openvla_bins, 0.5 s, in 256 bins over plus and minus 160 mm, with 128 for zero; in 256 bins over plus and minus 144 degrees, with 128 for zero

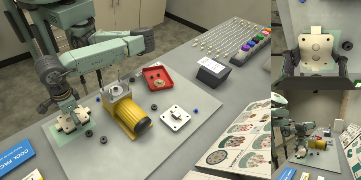R -242 112 634, -2 67 74, 64 57 -51, 86. Base. Camera 574, 2 -67 -74

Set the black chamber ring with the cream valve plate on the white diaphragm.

136 71 70 128 128 128 165 128 128 128
